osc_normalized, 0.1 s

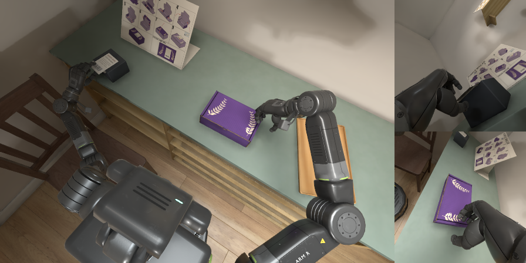R 581 -131 967, -6 -20 -98, 30 93 -21, 43, tips 15 17 125, 21 76 126, 4 75 125, -12 76 122, -27 78 110. L 459 669 878, 94 16 -29, -30 6 -95, 20, tips 15 -23 125, 15 -71 125, 6 -44 75, -10 -40 66, -21 -39 60. Base. Camera 158 -49 1602, 37 17 -91, 53 -85 5

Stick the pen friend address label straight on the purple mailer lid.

[0.000, 0.000, 0.000, 0.000, 0.000, 0.000, 0.10, 0.000, 0.000, 0.000, 0.000, 0.000, 0.000, 0.000, 0.000, 0.000, 0.000, 0.000, 0.000, 0.000, 0.000, 0.000, 0.000, 0.000, 0.000, 0.000, 0.000, 0.000, 0.72, 0.000, 0.000, 0.000, 0.000, 0.007, 0.000, 0.000, 0.000, 0.000, 0.000, 0.000, 0.000, 0.000, 0.000, 0.000, 0.000, 0.000, 0.000]
